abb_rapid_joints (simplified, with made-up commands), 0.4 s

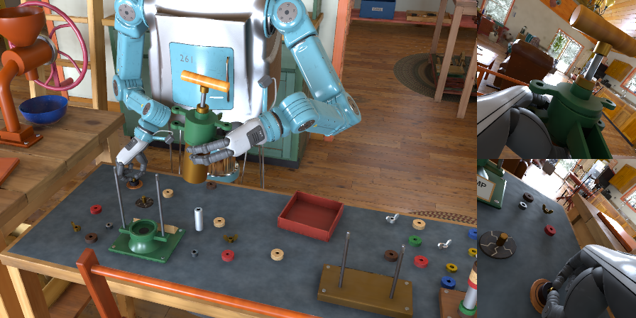R joints -7 20 -43 121 -31 -95 83, 297 -176 16, 0 0 -100, 77 -63 0, 0, tips 18 34 106, 19 54 108, 7 44 69. L joints 31 36 -13 101 81 -50 46, 554 163 332, 5 -95 -30, -100 -6 4, 46, tips 15 -17 124, 23 -77 125, 5 -79 125. Torso joints 347. Base. Camera 1319 493 788, -82 -26 -51, -30 95 0
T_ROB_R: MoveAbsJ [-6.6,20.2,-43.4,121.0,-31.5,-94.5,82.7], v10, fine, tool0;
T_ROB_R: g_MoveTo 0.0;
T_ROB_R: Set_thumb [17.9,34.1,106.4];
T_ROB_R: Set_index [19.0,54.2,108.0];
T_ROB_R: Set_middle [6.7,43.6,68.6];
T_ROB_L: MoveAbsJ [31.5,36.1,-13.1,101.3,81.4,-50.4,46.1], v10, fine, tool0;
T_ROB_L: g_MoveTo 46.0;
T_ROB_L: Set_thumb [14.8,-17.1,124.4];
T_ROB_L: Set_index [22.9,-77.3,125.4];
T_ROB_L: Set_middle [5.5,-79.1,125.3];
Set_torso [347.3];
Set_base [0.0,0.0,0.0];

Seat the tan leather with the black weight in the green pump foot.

T_ROB_R: MoveAbsJ [-6.1,20.8,-44.0,123.3,-31.1,-96.9,82.2], v30, fine, tool0;
T_ROB_R: Set_thumb [17.9,39.1,103.3];
T_ROB_R: Set_index [19.9,48.5,104.9];
T_ROB_R: Set_middle [6.7,43.6,65.6];
T_ROB_L: MoveAbsJ [31.6,36.4,-13.0,101.8,81.3,-50.5,46.6], v20, fine, tool0;
T_ROB_L: g_MoveTo 31.1;
T_ROB_L: Set_thumb [23.8,-58.2,110.3];
T_ROB_L: Set_index [21.5,-54.7,120.2];
T_ROB_L: Set_middle [5.5,-58.5,119.1];
Set_base [0.1,0.0,0.0];
